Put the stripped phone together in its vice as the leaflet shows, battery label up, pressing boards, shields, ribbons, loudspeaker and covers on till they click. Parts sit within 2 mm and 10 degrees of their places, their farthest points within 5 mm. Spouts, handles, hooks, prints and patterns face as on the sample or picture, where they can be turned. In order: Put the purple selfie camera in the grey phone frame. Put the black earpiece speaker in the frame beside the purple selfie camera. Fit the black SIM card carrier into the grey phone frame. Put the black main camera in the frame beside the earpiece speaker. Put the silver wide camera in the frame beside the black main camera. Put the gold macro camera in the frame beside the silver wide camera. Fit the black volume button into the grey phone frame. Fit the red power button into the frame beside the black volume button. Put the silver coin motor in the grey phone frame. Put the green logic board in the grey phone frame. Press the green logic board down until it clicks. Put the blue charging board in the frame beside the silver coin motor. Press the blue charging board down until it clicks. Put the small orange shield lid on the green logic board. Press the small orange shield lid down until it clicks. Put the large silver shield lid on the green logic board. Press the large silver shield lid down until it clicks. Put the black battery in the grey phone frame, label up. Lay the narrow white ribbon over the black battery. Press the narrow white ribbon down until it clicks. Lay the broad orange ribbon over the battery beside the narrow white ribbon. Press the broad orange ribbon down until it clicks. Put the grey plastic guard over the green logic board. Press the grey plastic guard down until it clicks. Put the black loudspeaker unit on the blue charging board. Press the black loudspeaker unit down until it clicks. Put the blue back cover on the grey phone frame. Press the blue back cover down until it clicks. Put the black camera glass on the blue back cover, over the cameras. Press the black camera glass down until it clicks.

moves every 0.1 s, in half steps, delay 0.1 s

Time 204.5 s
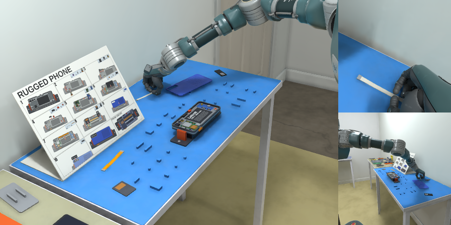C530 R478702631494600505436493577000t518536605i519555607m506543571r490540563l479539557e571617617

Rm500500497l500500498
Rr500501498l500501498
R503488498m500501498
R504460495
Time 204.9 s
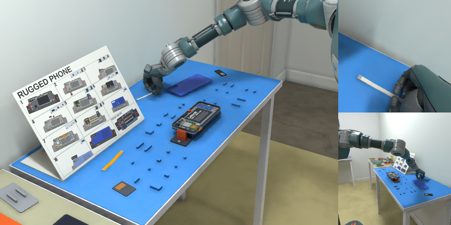C530 R478702631494600505436493577000t517536605i519555607m506543568r490540560l479540554e571617617

R507428490
R516410481498498501500
R529420465497496502500t500503498
R548448444493494505500e554470531
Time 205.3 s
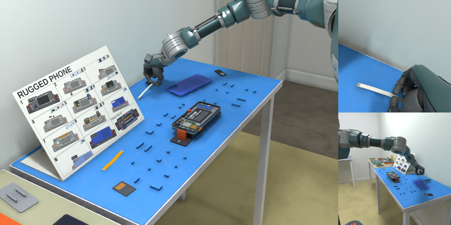C530 R479689629494600504436493576000t517536606i519555607m506544566r490541559l479541554e576611621

R561476427492492506500e557480528
R568494420490490507500e553492524
R569502417490490507500
R570502419490490507500
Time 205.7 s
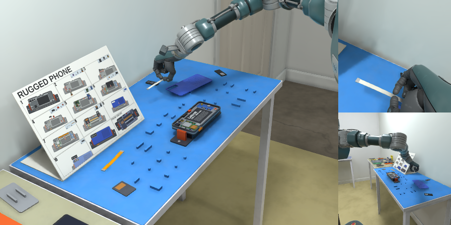C530 R491681615489599499432493573000t517536606i519555608m506544566r490541559l479541554e587607627

R568500420490490507500
R568502420490490507500
R567502418487490506500
R570502419487492506500
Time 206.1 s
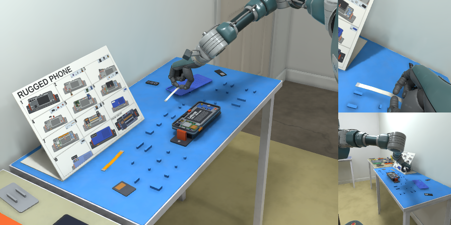C530 R505682598484598491427494568000t517536606i519555608m506544566r490541559l479541554e596607630

R568504420490492507500
R567508421492490506500
R558520432492492503500
R540536452494496502500e489506498
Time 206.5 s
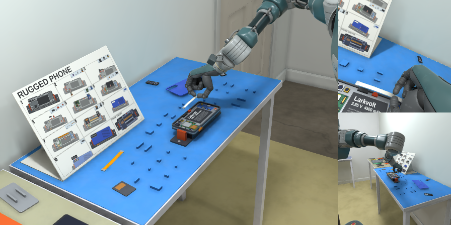C530 R519682581480596483423495564000t517536606i519555608m506544566r490541559l479541554e602608631

R522536472e485508496
R508520487
hold
hold
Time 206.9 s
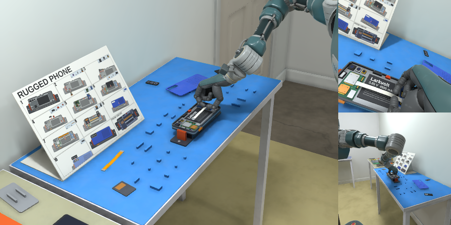C530 R525688574479596480422496562000t517536606i519555608m506544566r490541559l479541554e599610630

hold
hold
hold
hold
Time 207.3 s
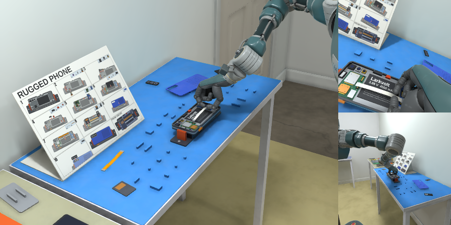C530 R525688574479596480422496562000t517536606i519555608m506544566r490541559l479541554e599610630

R502502499
hold
hold
R500506500505500497500
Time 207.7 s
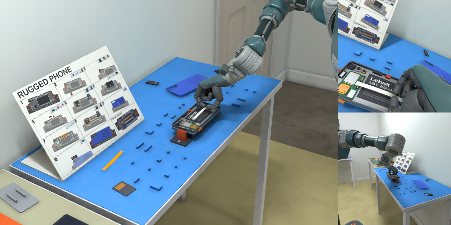C530 R525688574479596480422496562000t517536606i519555608m506544566r490541559l479541554e599610630

R501512502508500494500
R500514500508500497500
R502512499506500498500
R500508497508500494500
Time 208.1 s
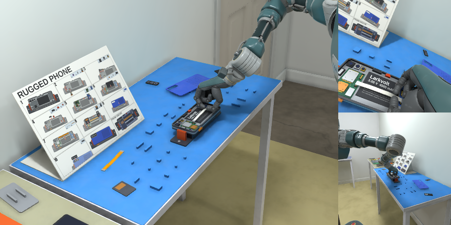C530 R525690575482597483422496562000t517536606i519555608m506544566r490541559l479541554e597611630

R499504496513500491500
R498504494519500489500
R499504496519500489500
R502502496511500492500
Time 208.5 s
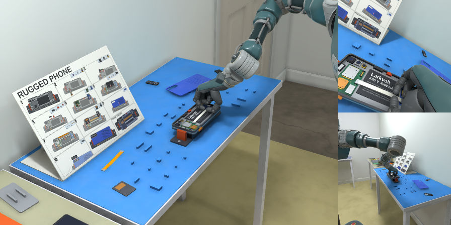C530 R525691575487599492422495562000t517536606i519555608m506544566r490541559l479541554e592613628

hold
Rt501502500
hold
Rt500501500
